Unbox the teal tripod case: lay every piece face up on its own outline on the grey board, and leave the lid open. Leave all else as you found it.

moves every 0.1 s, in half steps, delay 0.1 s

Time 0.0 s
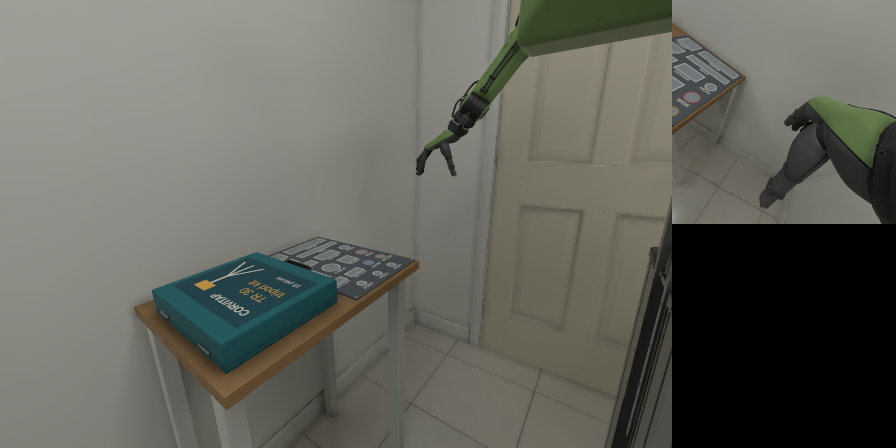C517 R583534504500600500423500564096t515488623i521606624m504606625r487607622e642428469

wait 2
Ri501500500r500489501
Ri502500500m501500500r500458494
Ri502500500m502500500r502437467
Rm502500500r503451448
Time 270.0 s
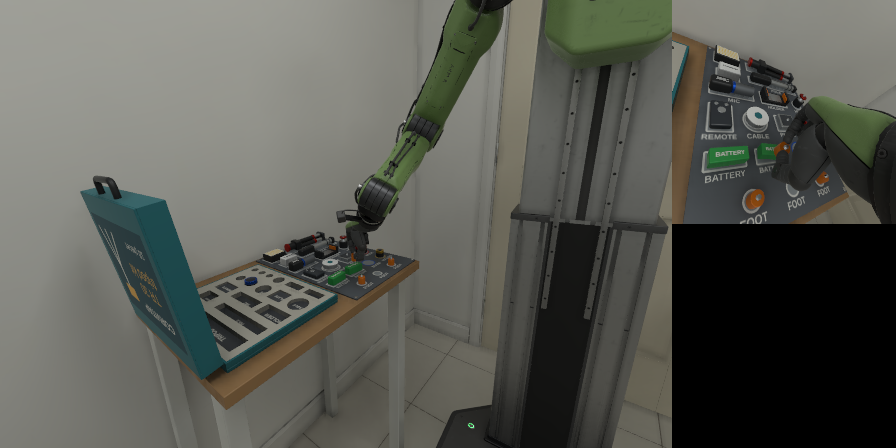C517 R513579436496599510478490597005t518532606i519560608m507545563r490542556e559501458

R572528498489512495500
R536540497493508495500
R508540499495504497500
R498530498498502498500
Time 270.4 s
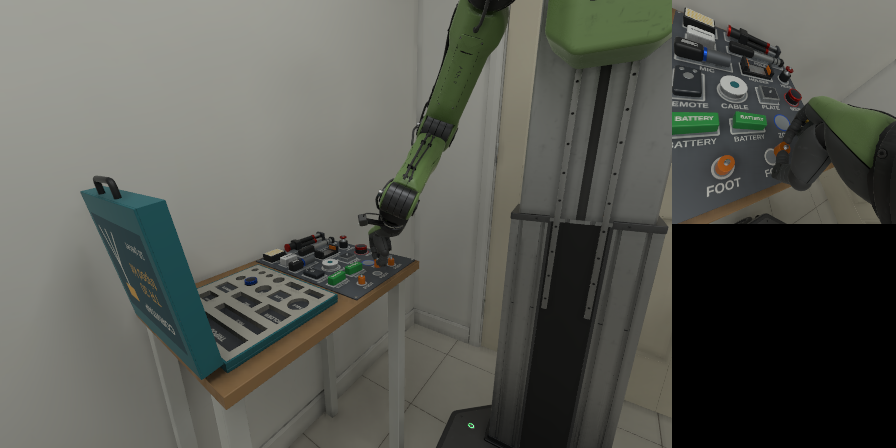C517 R526585436499600503485497599005t518532606i519560608m507545563r490542556e569502460

R500518498
R502510498
R502504500500500500500t500504498i501495497
Rt501500500i500499500
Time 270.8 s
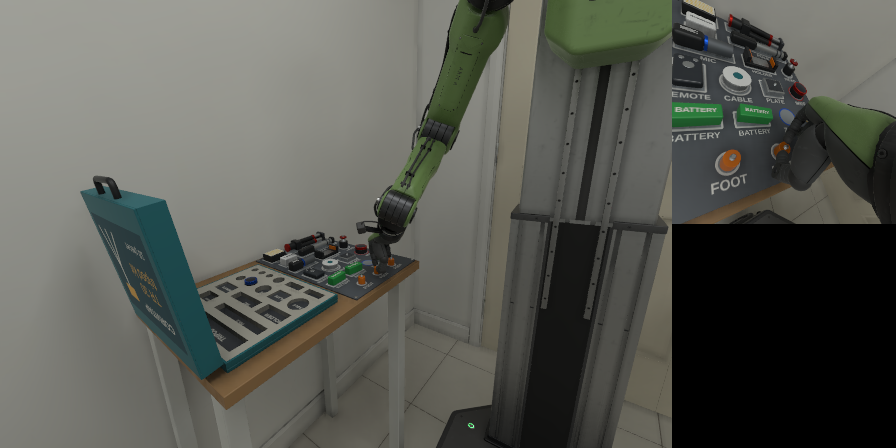C517 R525589436500600502486498599005t518532606i519560608m507545563r490542556e569504458

Rt500498500i500501500
Rt500497500i500503500
Rt499496500i499504499
Rt499494500i499507499m500499503r500499502
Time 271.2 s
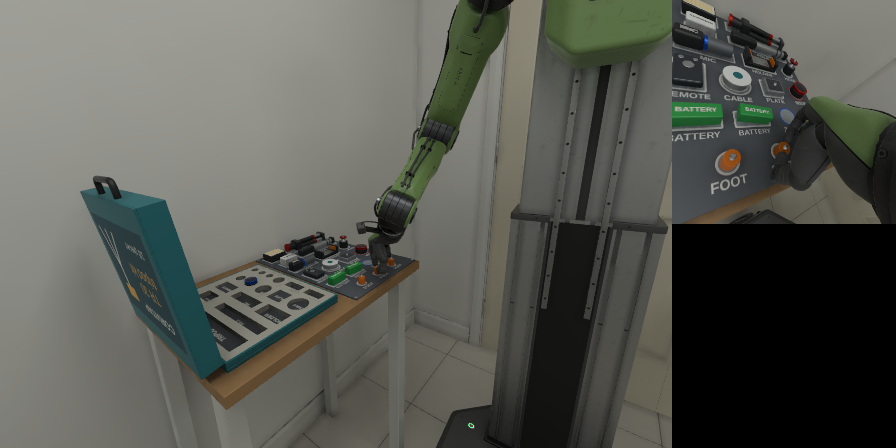C517 R525589436500600502486498599009t519530606i519562608m507545563r490542556e569504457

Rt499497500i499505500m500499506r500499505
Rm500500506r500498506
Rm500500506r500499506
Rm499500505r500500505
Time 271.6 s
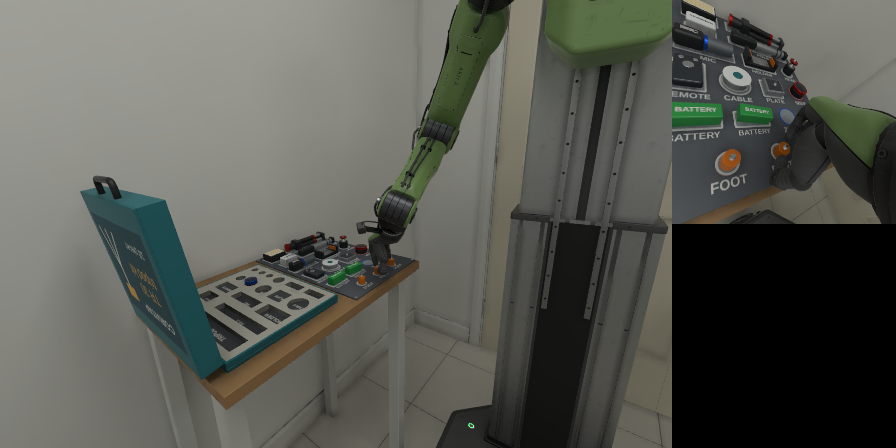C517 R525589436500600502486498599015t518526607i517568608m507544569r490540562e569504458

Rm499500504r500500503
Rr500500502
hold
R500490498
R498470498502498502500
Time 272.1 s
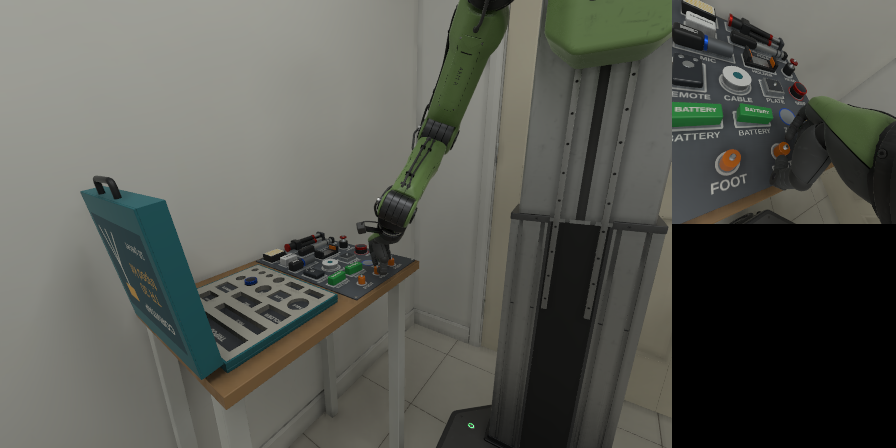C517 R525589436500600502486498599015t518526607i517568608m506544574r490540566e569504458

R477462497504490501500m500500501
R444470492502480502500
R413484486502472502500t499493500i499507499
R397494484502470500500
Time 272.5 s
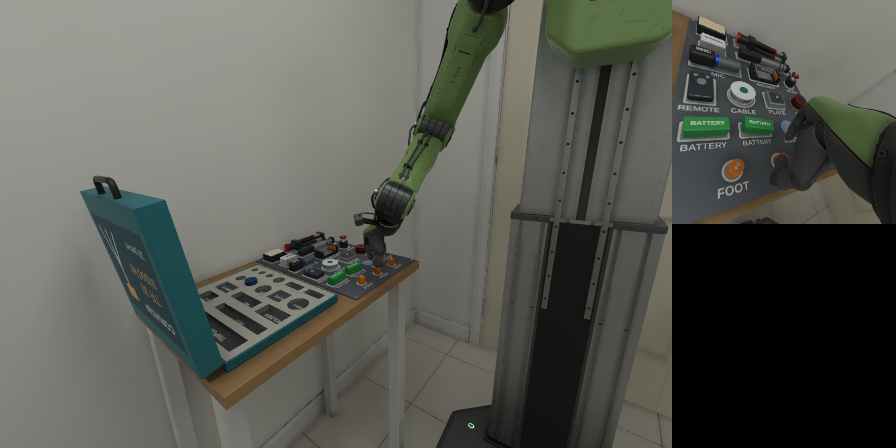C517 R520583435498600504479496598015t518526607i517568608m506544574r490540566e566502459

R391496485502468500500
R391496485502466500500
R391496485502466500500
R391496485502468500500
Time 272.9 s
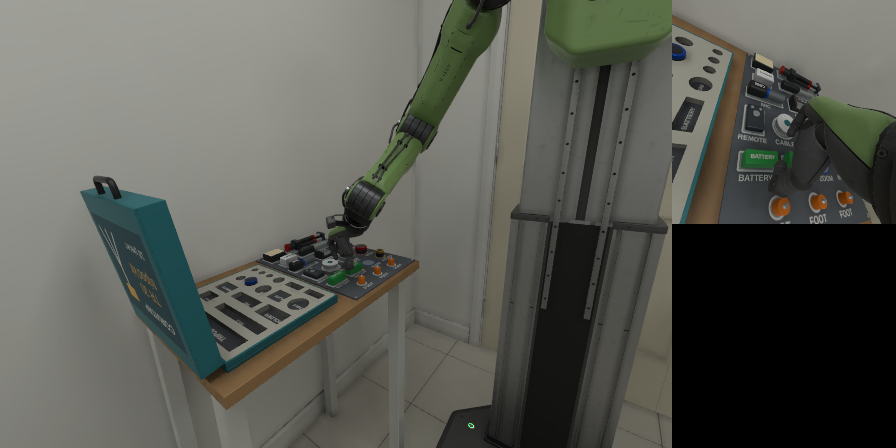C517 R498582431498600505457495590025t517519607i516575607m506544574r490540566e553502455

R391498485502468500500
R391496485502468500500
R391496485500468500500
R391496487500468502500
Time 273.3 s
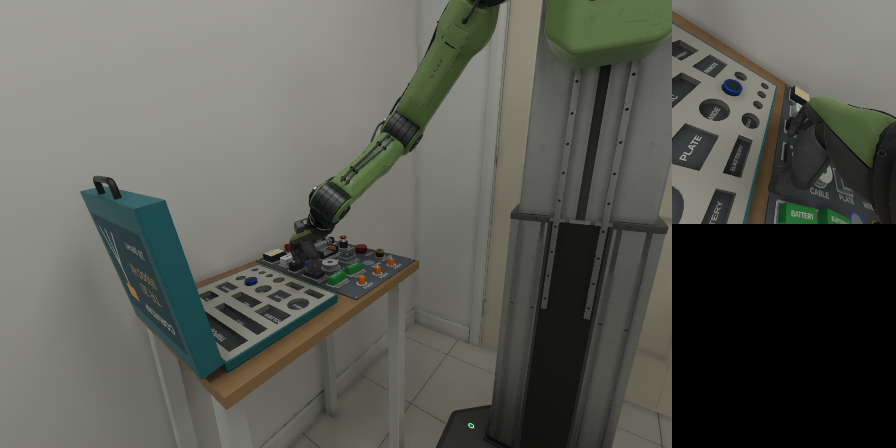C517 R475582428498600506437494577025t517519606i516575607m506544574r490540566e542501448

R395496486500468502500
R401496485500470502500
R418500489500474502500
R441506494498482500500
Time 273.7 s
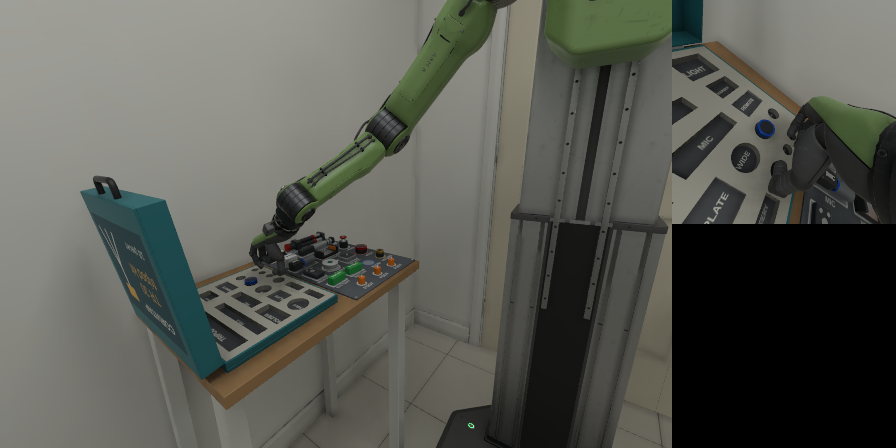C517 R452582425497600506421494561025t517519606i516575607m506544574r490540566e532501438

R467506496498490500500
R488502500
hold
hold
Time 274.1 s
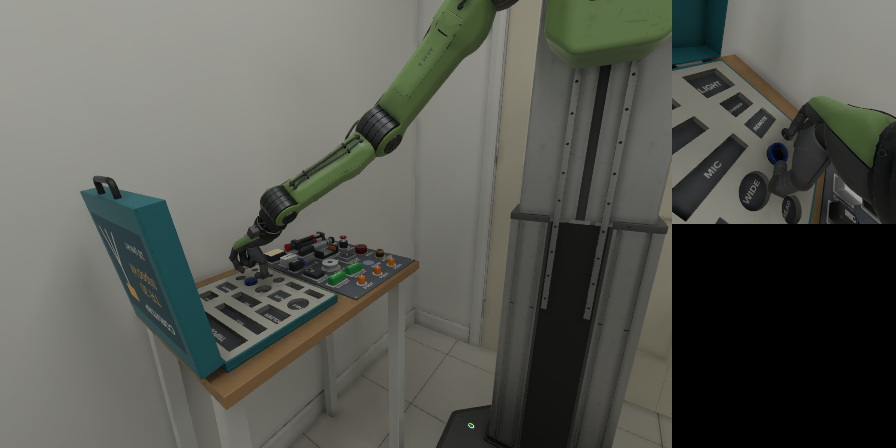C517 R444583423496600505416494554025t517519606i516575607m506544574r490540566e527500432

R500498500500498500500
hold
R500500500500500500500
R500506500
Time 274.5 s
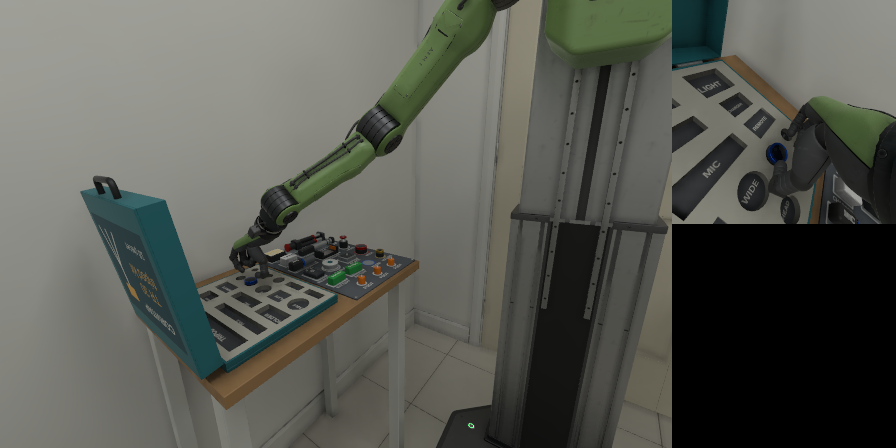C517 R444583424496600505415494553025t517519606i516575607m506544574r490540566e528500432

R500518498498500498500
R500524498497498496500
R500520498
R500512500498500498500
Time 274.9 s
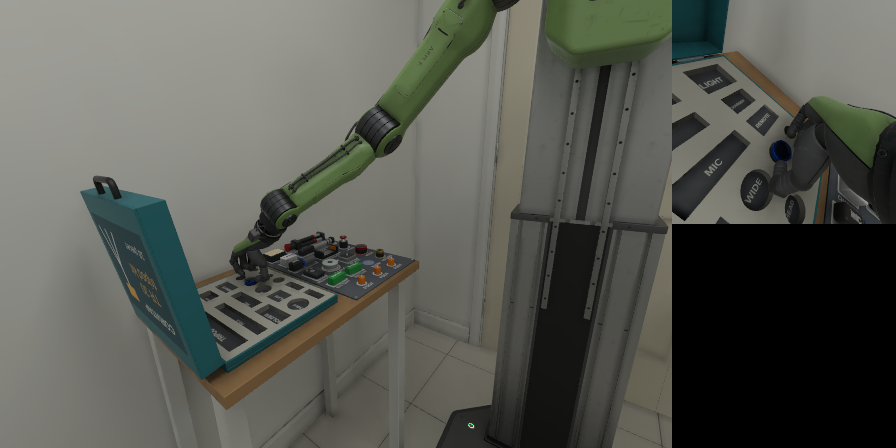C517 R443586424497600504415496553025t517519606i516575607m506544574r490540566e527501429

R500508502
R500504500
hold
hold
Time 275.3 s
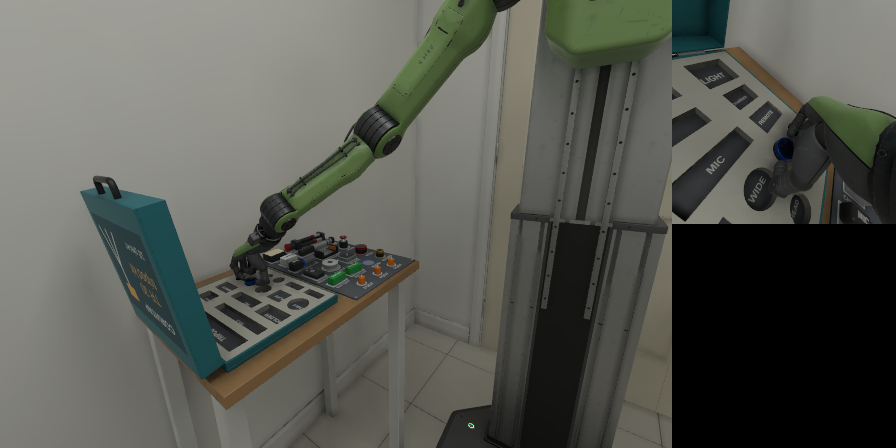C517 R443588423498600503415497553025t516519606i516575607m506544574r490540566e526501427

Rt500504500i500496500
Rt501505500
Rt501504500i501495500
Ri501495500
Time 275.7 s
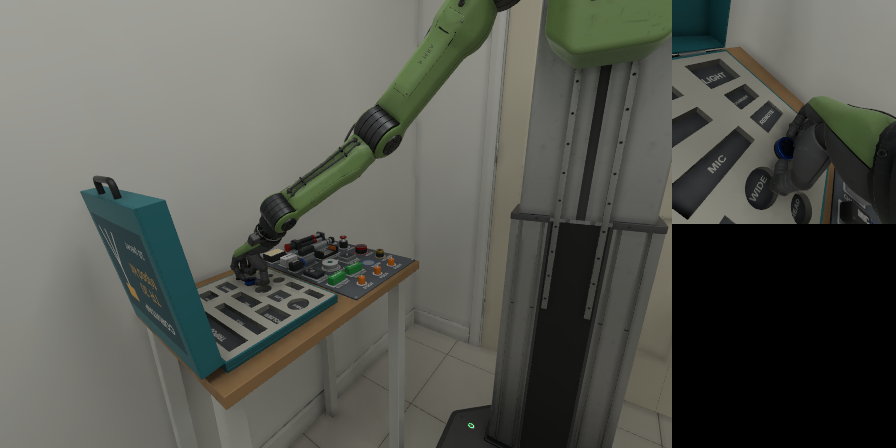C517 R443588423498600503415497553021t516522606i517572607m506544574r490540566e526501427

Ri500495500
R500500502t500503500i500495500
Rt501504500i500500501
Rt501503500i500501500
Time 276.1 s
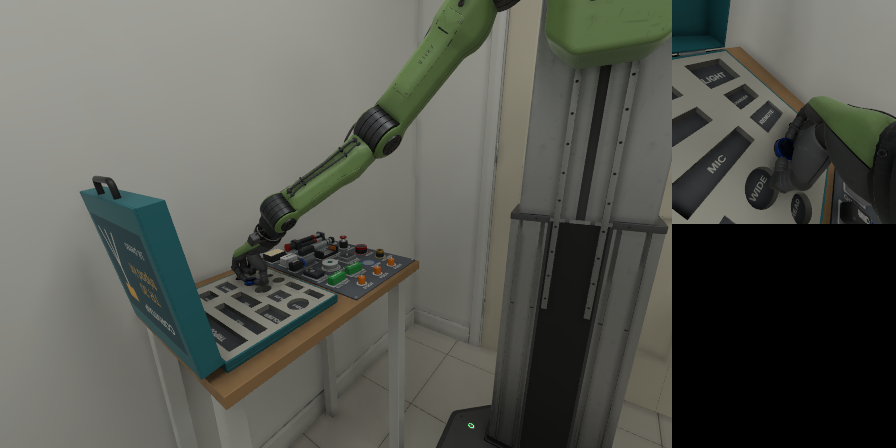C517 R443588423498600503415497553017t517524606i517567608m506544574r490540566e526501427

Rt500502499i500496498m500500499r500500499
Rt500505499i501492497m500500497r500500497
Rt500507498i502489496
Rm500500497r500500497
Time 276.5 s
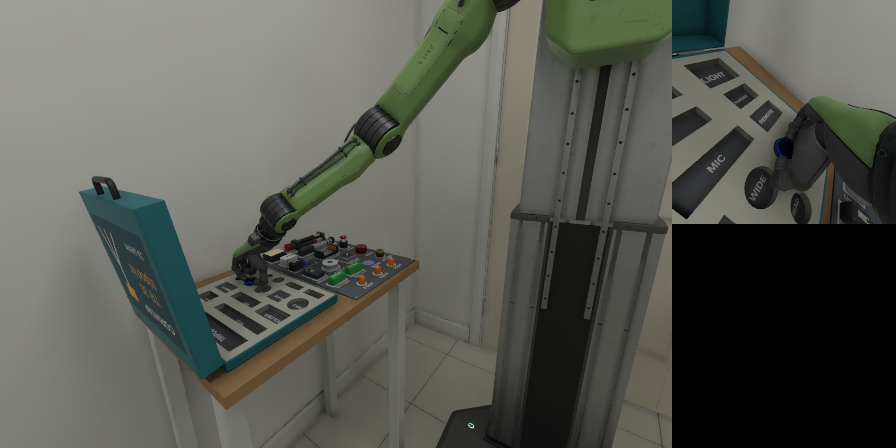C517 R443588423498600503415497553015t517525606i517567607m506544572r490540564e526501427

Rt501509497i502490496m500500497r500500497
Rt500509497m500500497
Rm501500497r500500497
hold
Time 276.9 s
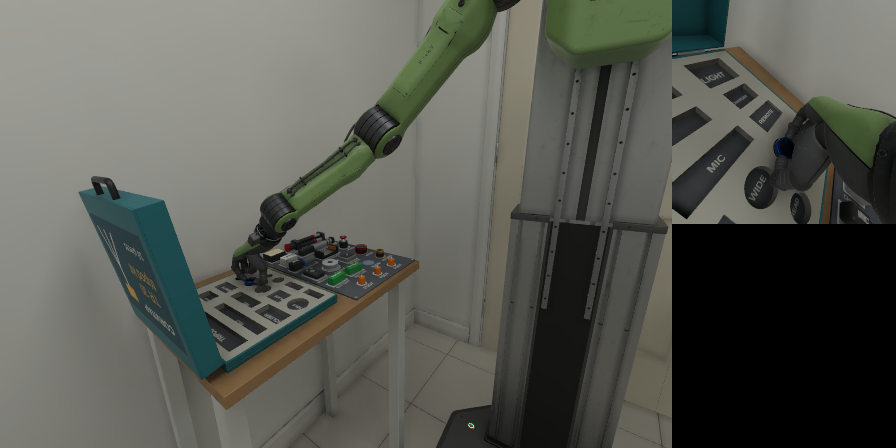C517 R443588423498600503415497553015t517525606i518567608m506544569r490540561e526501427

R500498502m500500497r500501497
R500496502
R500492502500500502500i501489496m500500497r500501498
R500484500502500502500
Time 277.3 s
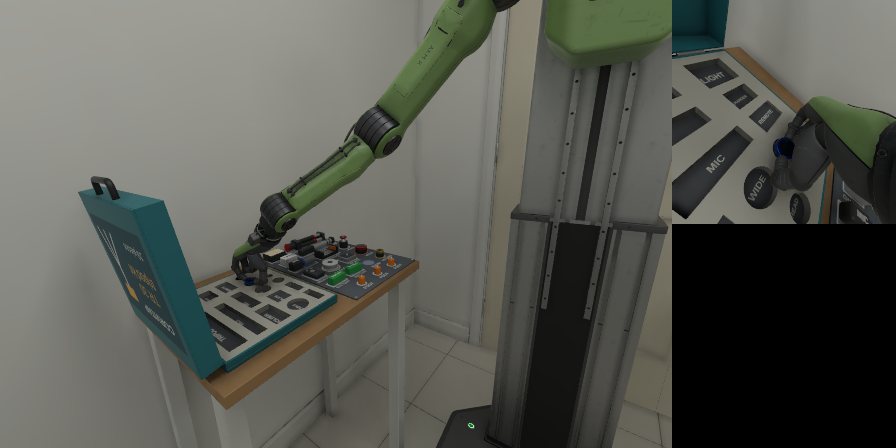C517 R443588423498600503415497553015t517525607i518567608m506544565r490541557e526501427

R500472498504500501500
R506464499505502503500m500501498r500501499
R530468510505508503500
R558474524505516503500
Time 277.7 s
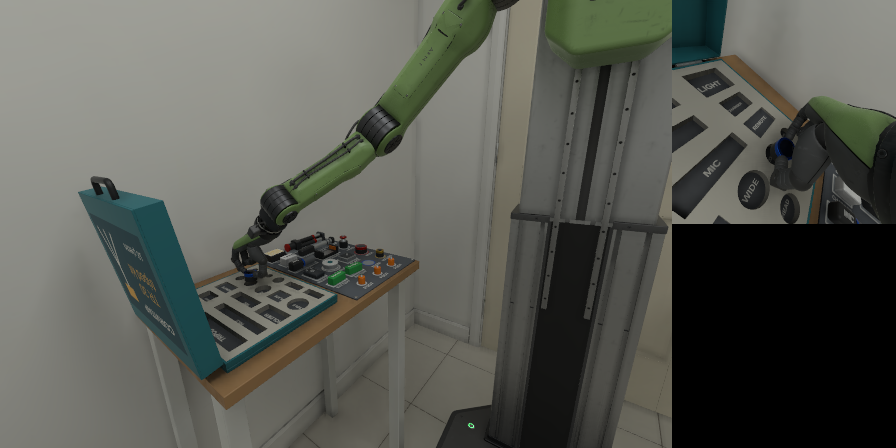C517 R444582424496600506416493554015t517525607i517567608m507544563r490542556e528500432

R583484533503520504500
R596494535501520504500
R600500539500522502500
R598502539500522502500
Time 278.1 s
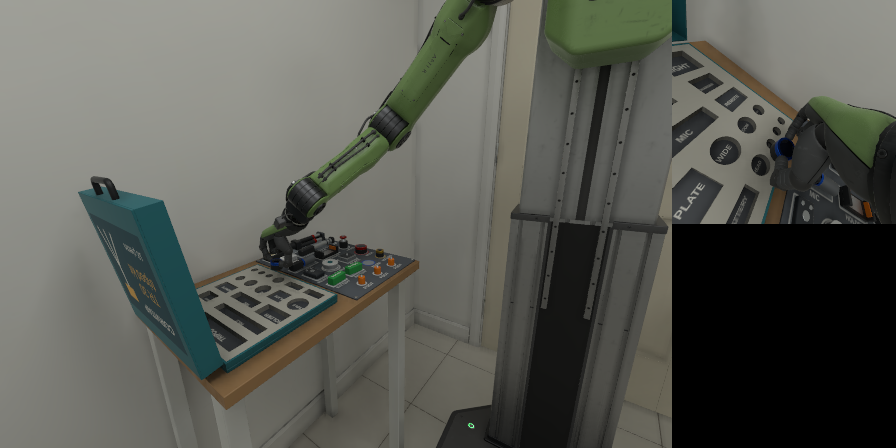C517 R462579431494599508424490565015t517525607i517567608m507545562r490543556e536498448

R598504537498522502500
R598504537498522502500
R600504539498524500500
R602502538498524500500
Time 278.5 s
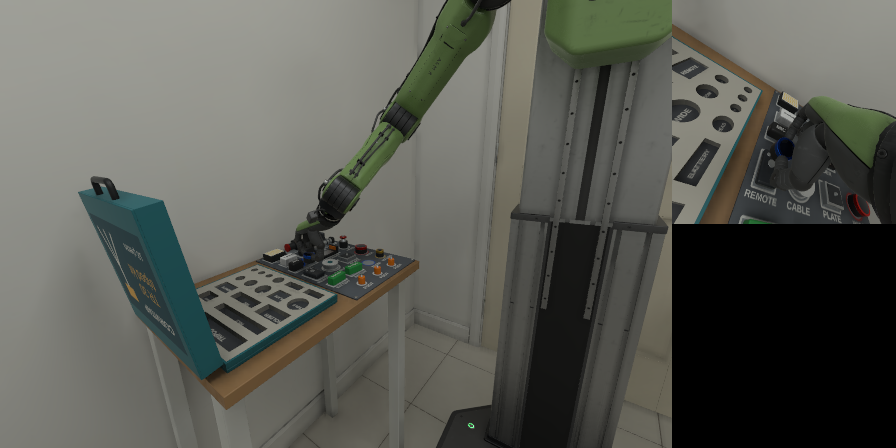C517 R482579439493599508436489576015t517525607i517567608m507545562r490543556e545494460

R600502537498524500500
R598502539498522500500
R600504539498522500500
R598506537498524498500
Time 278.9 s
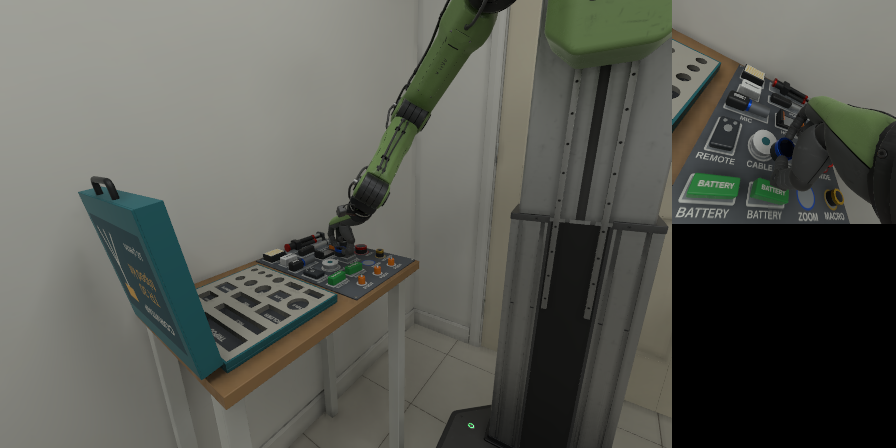C517 R503579448494600508450490586015t517525607i517567608m507545562r490543556e554490468

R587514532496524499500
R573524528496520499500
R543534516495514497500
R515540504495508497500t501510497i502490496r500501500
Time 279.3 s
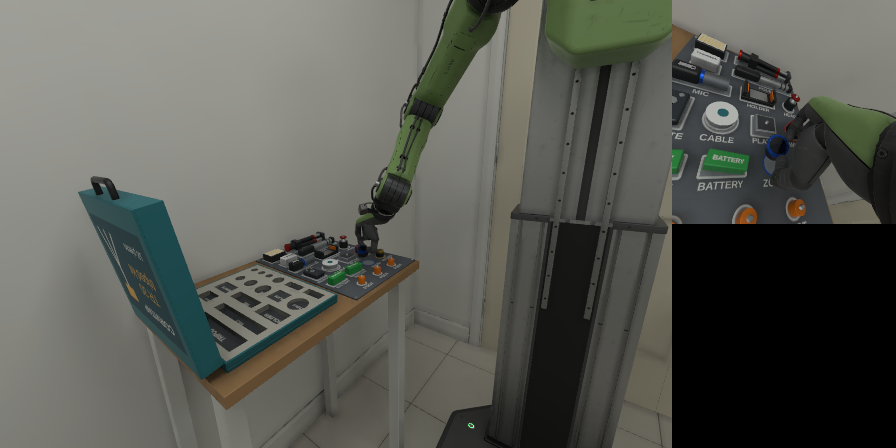C517 R520582455496600506464493593007t517530605i518560606m507545562r490543556e563487473

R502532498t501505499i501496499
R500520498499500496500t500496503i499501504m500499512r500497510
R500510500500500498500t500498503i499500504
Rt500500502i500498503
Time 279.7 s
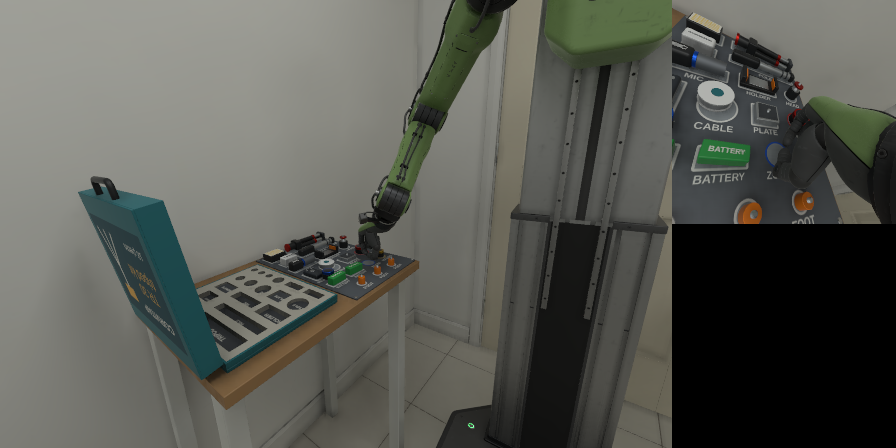C517 R521588455498600504466495594001t518533605i519556606m507543569r490541561e566491470

Rt500504500i501496500
R500500500t500505500i501495500
Rt500501500i500502500
R498486500500494500500t500491501i498514500
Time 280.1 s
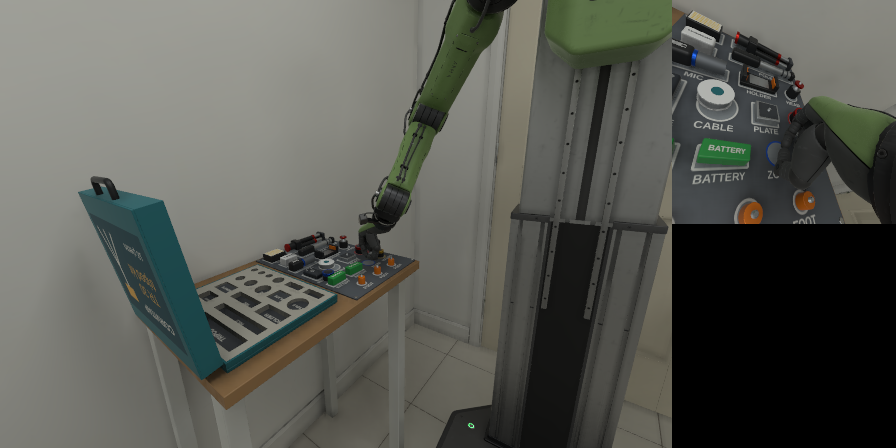C517 R521588455498600504466496594000t518537606i520552608m507544574r490540566e566492470

R496468499500486500500t499482500i497522500
R491468495499476496500t499486500
R485482494497468492500t499491500
R481490493495464491500t499497500
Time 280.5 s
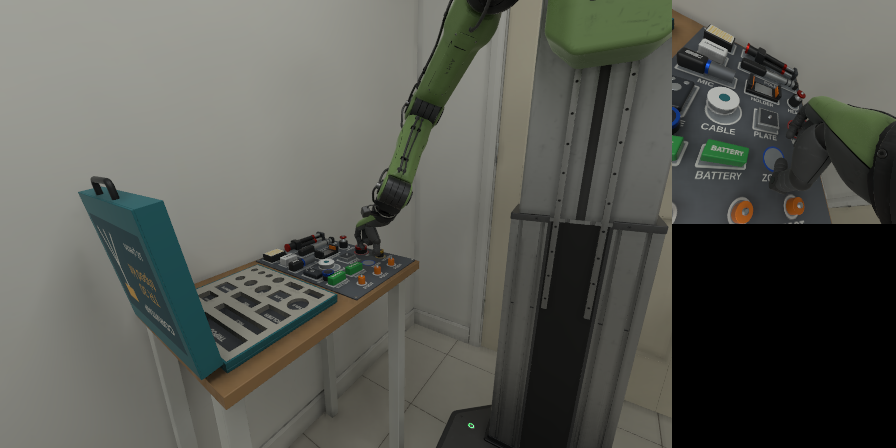C517 R520583454499600503455497589022t517521607i517573608m507544574r490540566e564487474

R481494493495462491500
R483494492495462491500
R483494492495462493500
R483496492495462493500
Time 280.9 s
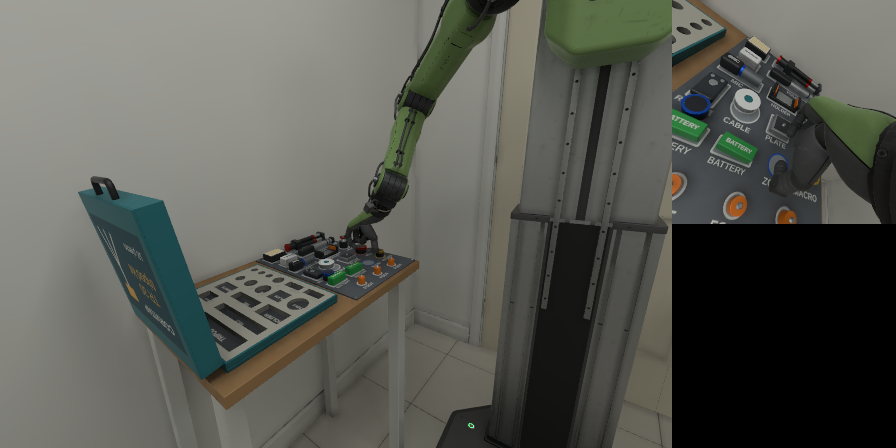C517 R516582452506600500432504573024t516519607i517574608m507544574r490540566e560481477

R483496492495462493500
R481496493497462492500
R483496492497462492500
R483496492495462493500
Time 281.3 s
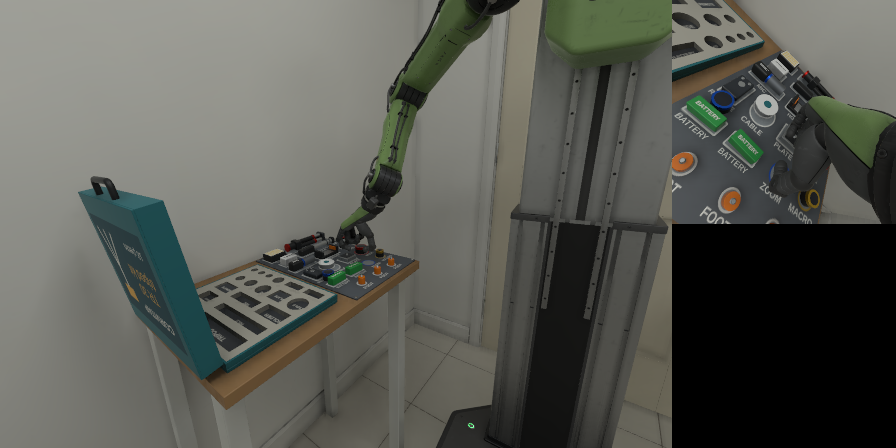C517 R512581451512599500415510551024t516519607i517574608m507544574r490540566e555475479

R483496492495462495500
R481496491497462494500
R483498490497462494500
R483498492495462495500
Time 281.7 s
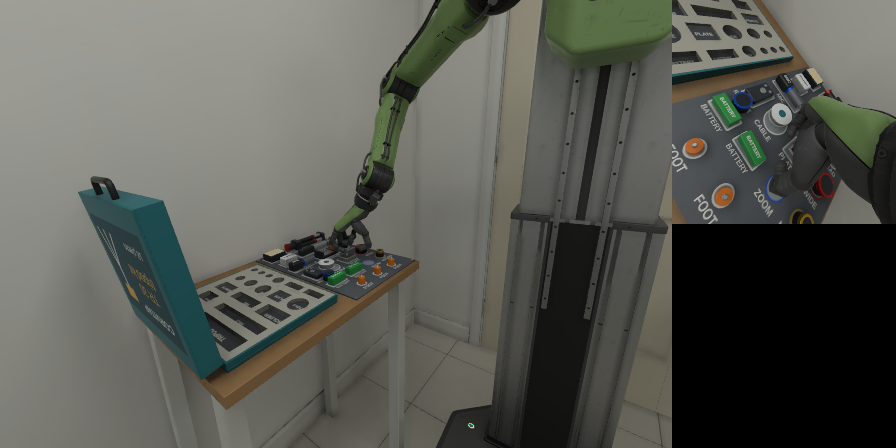C517 R509580449516599501404515525024t516519607i517574608m507544574r490540566e549470480

R481496493495462495500
R481496491495462497500
R483496490495462497500
R483498490495462497500
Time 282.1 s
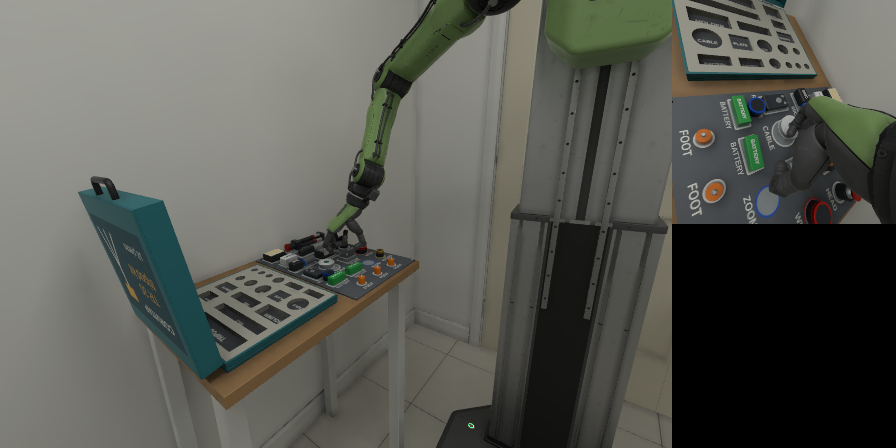C517 R505580447519598503402519497024t516519607i517574608m507544574r490540566e544466479

R483498492494462499500
R483498490494462499500
R484496490494462501500
R484496490494462503500
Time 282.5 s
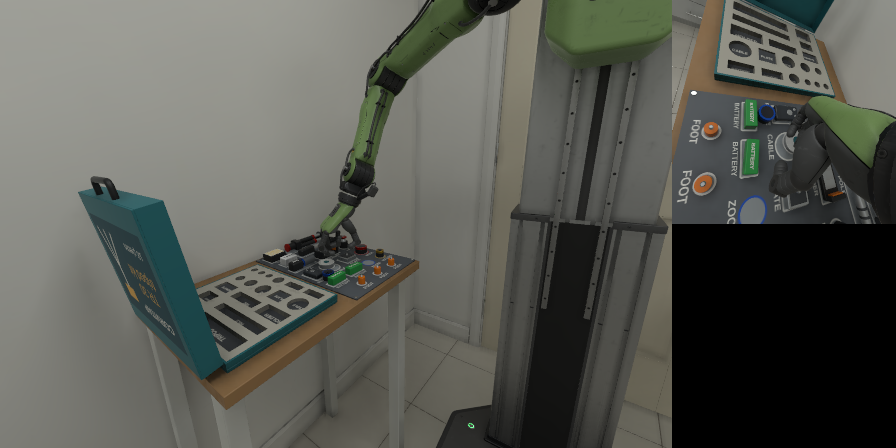C517 R502579446519598504407520469024t516519607i517574608m507544574r490540566e540464478

R483496492492462503500
R483496492491464505500
R485498494491464507500
R485498492491466509500
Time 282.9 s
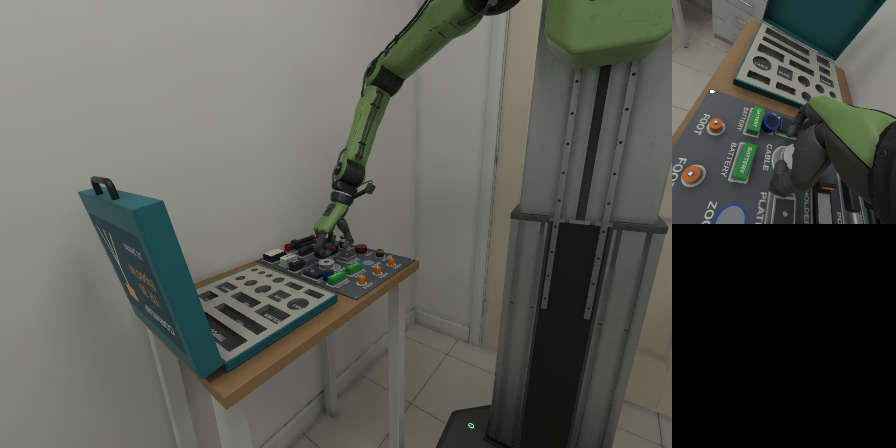C517 R498578444515599504419515444024t516519607i517574608m507544574r490540566e538463477

R481496491491468511500
R485496492493478509500
R493498495
hold
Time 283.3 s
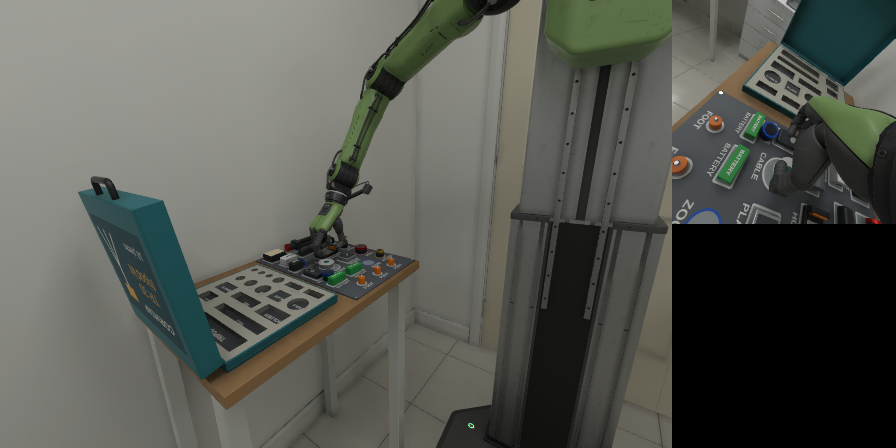C517 R494578442508600501430506428024t516519607i517574608m507544574r490540566e538466476

hold
R500500500
B500500507
B500500521
B500500534
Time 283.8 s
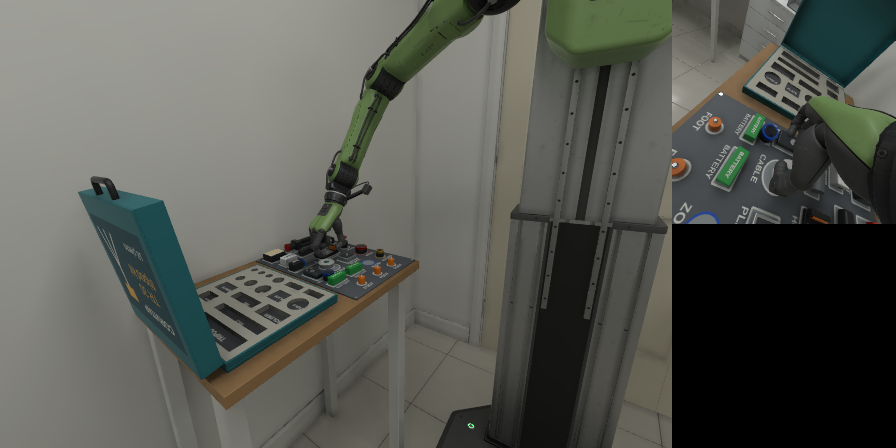C517 R494578441508600501431506428025t516519607i517574608m507544574r490540566e538466476

R500498496 B500500534
B500500521
R502500502
hold
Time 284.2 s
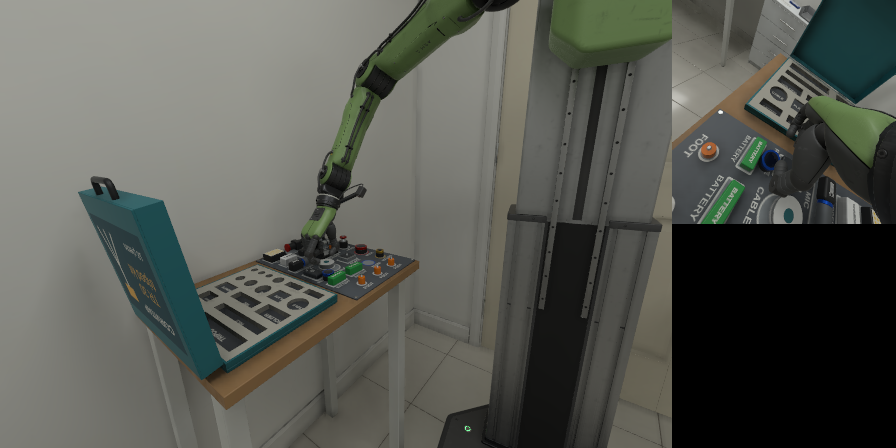C517 R490578430508600502437506423025t516519607i517574608m507544574r490540566e531466468

hold
hold
hold
R500520500498504508500
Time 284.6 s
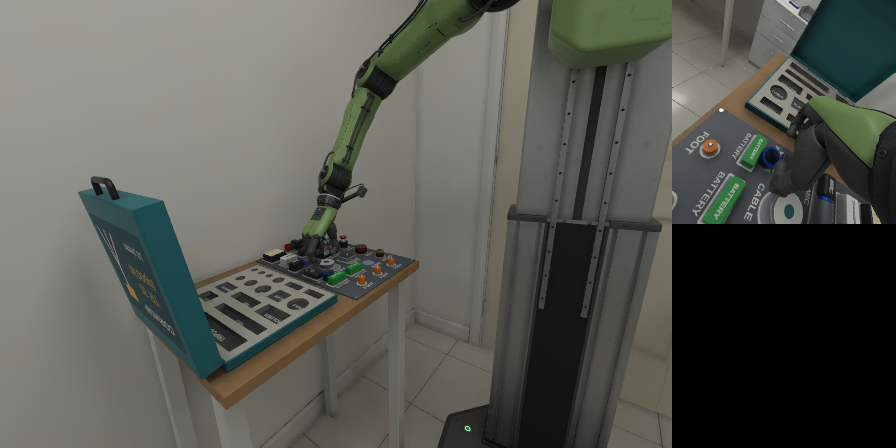C517 R491578431508600501437506423025t516519607i517574608m507544574r490540566e531466469

R502540502499508514500
R504550502499510514500
R504548500499508512500
R502538498500506510500
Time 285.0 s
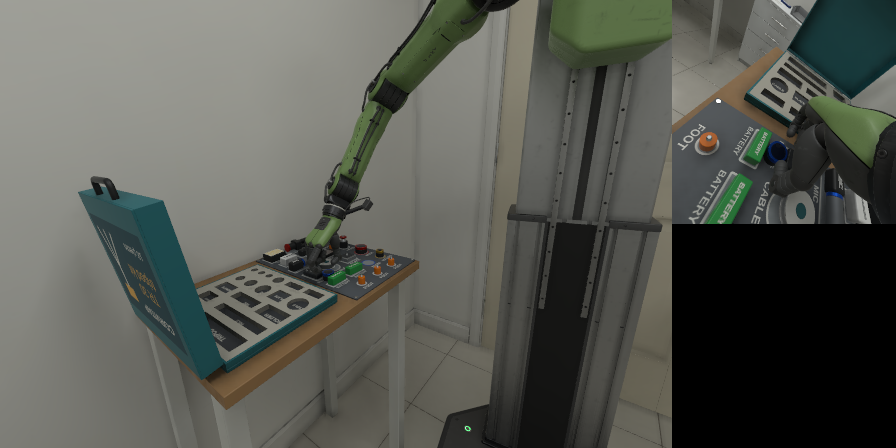C517 R491586431500600500432500426025t516519607i517574608m507544574r490540566e539475468

R500524498
R500512498
R500508500500500502500
hold
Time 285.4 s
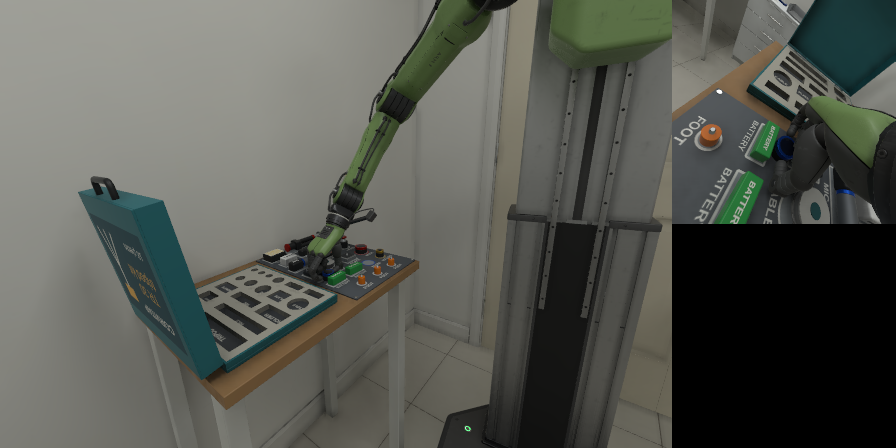C517 R491591431496600500431498428025t516519607i517574608m507544574r490540566e544482466

hold
hold
Rt501504500i501495500
hold
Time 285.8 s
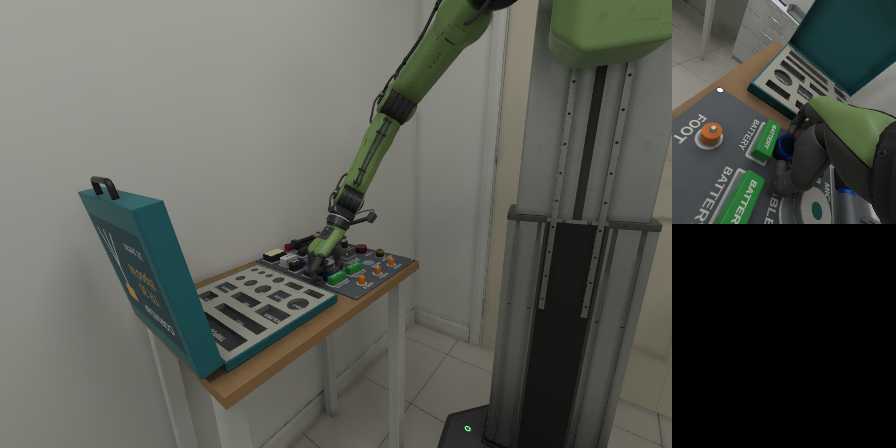C517 R491591431496600500431497428024t516520607i517574608m507544574r490540566e544483466

Ri500495500
Rt500503500i500495500
Ri500495500
Rt500500499i500499500
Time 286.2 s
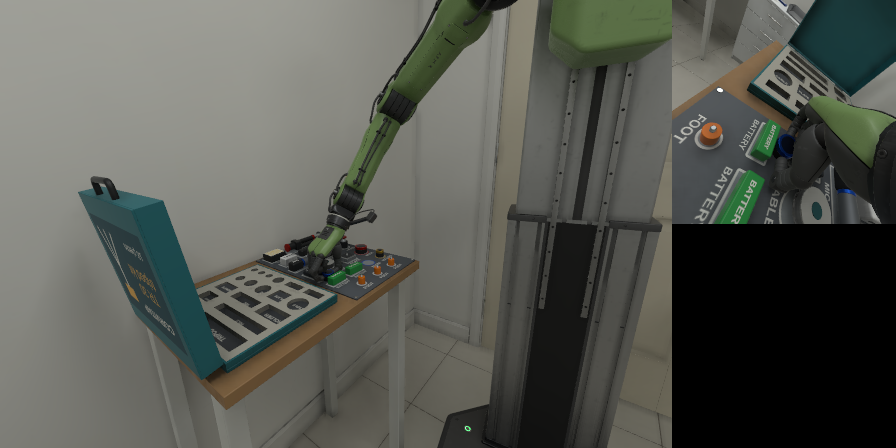C517 R491591431496600500431497428017t517524607i517568608m507544574r490540566e544483466

Rt500502498i501497498m500500499
Rt500506498i501494497m500500497r500500497
Rt501508498i502491496
Rm500500497r500500497
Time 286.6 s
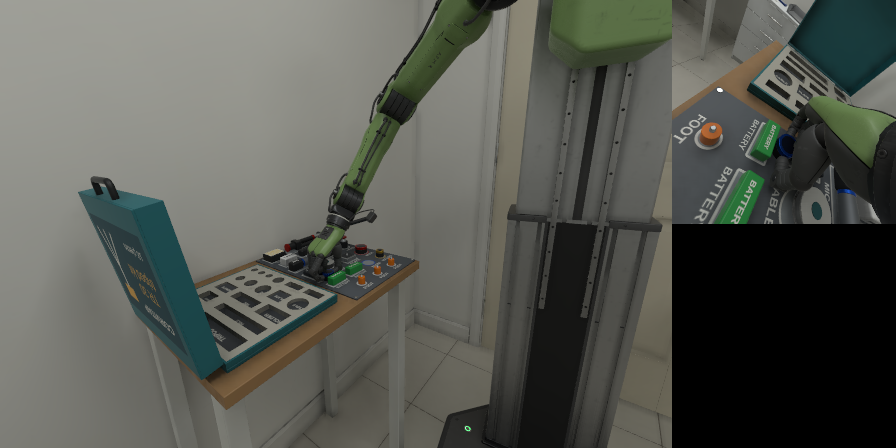C517 R491591431496600500431497427015t517525606i517566607m507544572r490540564e544483466

Rt501509497i502490496m500500497r500500497
Rm500500497
Rm500500497r500500497
Rm500500497r500501497
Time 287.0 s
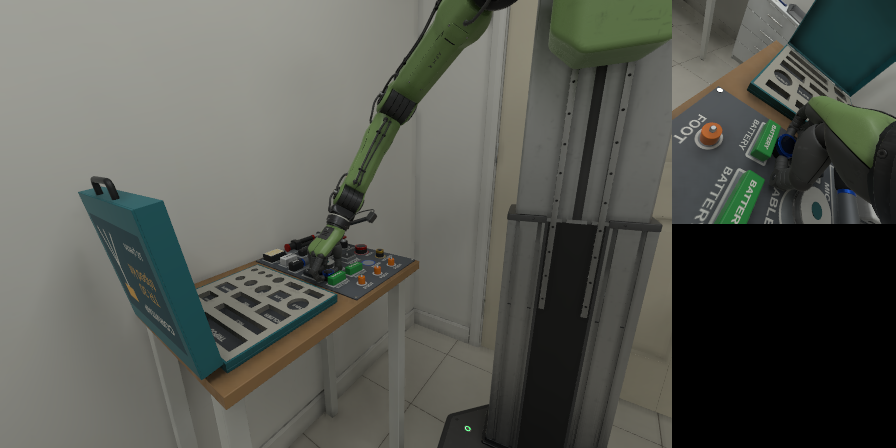C517 R491591431496600500431497428015t517525607i518566608m507544568r490540561e544483466

hold
R500498500m500500497r500501498
R500494500500500498500
R500484500500498496500
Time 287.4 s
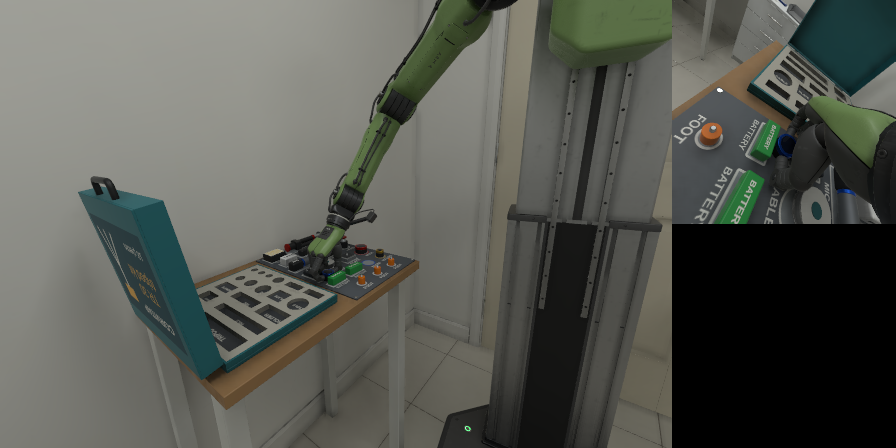C517 R491591431496600500431497428015t517525607i518566608m507544565r490541557e544483466

R498470500502498494500m500501498r500501499
R505458488504496490500
R520452465505498488500
R537458442505500488500r500501499
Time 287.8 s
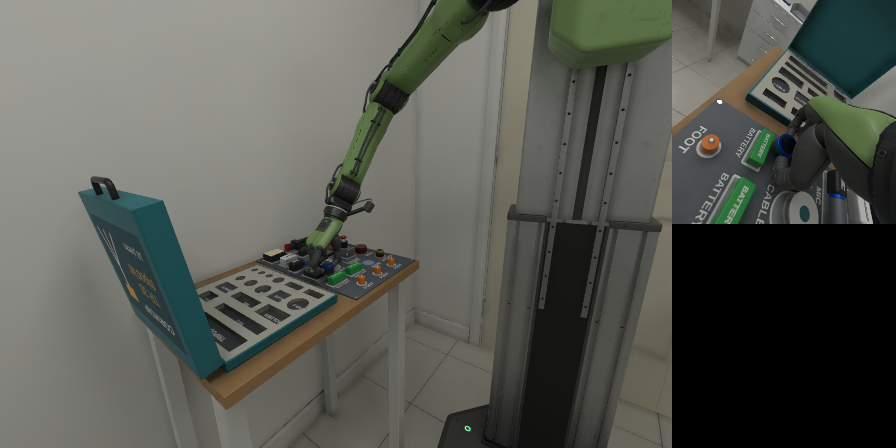C517 R492584429502600502433502426015t517525607i518566608m507545563r490542556e539476468

R550466427504502492500
R552476427502504496500
R543482438
R528488459498502500500
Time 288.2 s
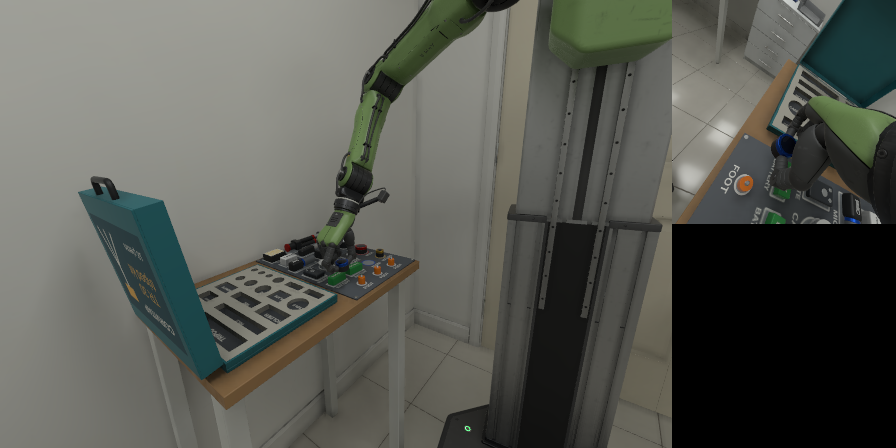C517 R502578415507600505431508428015t518525607i518566608m507545563r490543556e536469470

R513494481
hold
hold
hold
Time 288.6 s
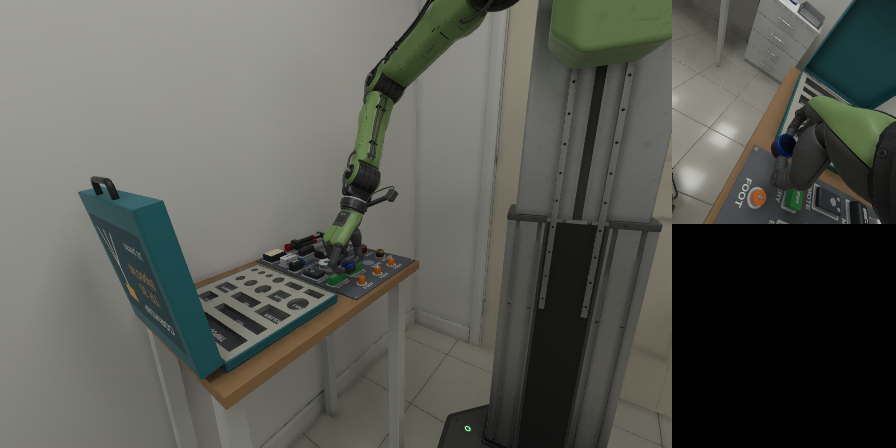C517 R504577411507600504431507428015t518525607i518566608m507545563r490543556e537470470

B500500496
B500500485
B500500468
R500500502500502500500 B500500451
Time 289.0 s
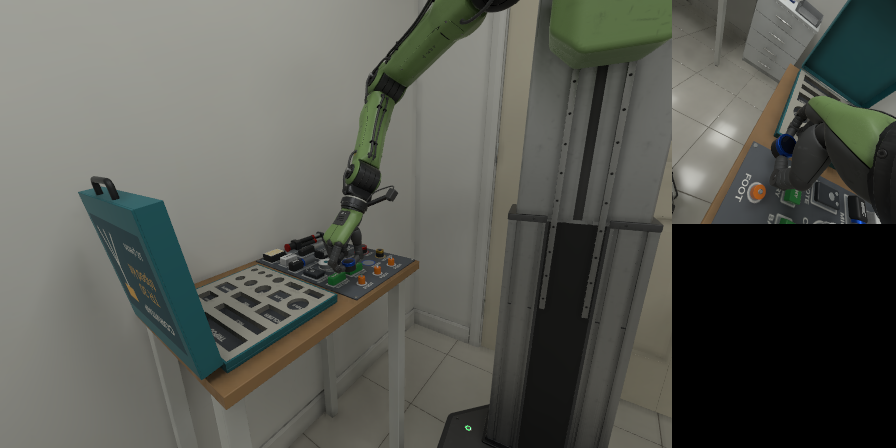C517 R505577414507600504429507430015t518525607i518566608m507545563r490543556e538470471

B500500439
R502500502 B500500432
B500500429
B500500432
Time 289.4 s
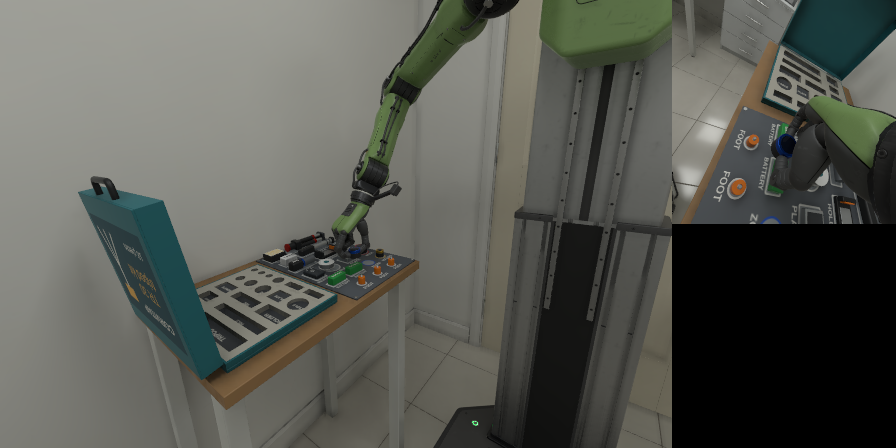C517 R510577435508600502417508444015t518525607i518566608m507545563r490543556e552470484

R500500500 B500500440
B500500451
B500500466
R499498498 B500500483
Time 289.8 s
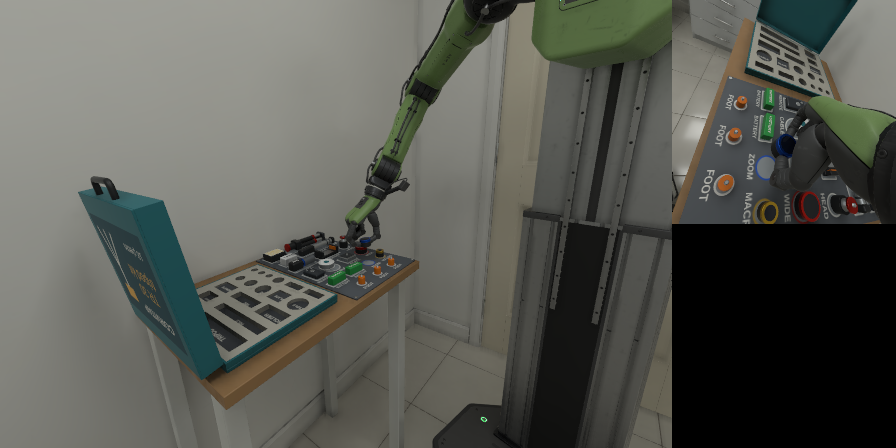C517 R519577453508600501409507459015t518525607i518566608m507545563r490543556e569470495

R498498496
hold
hold
hold
